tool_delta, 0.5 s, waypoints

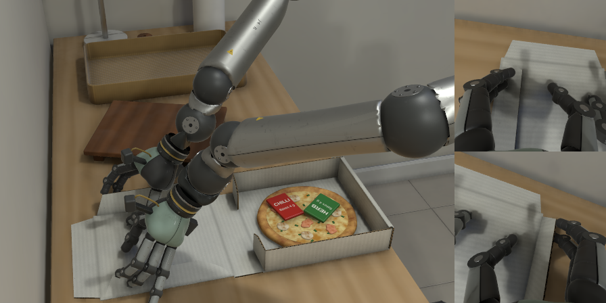R -212 764 934, -63 76 -16, -50 -24 83, 52, tips 0 -31 143, 23 50 146, 0 38 146, -23 101 131. L -182 767 786, -64 76 -12, -24 -5 97, 68, tips 0 39 145, 23 -33 146, 0 -46 146, -23 -103 129. Base. Camera 791, -1 56 83, 100 1 0

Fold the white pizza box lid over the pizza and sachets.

R493494505500498498506t500493501i500493500m500500500r500500500 L496463491501497533476t500501501i500496501m500523499r500500500 B500500500
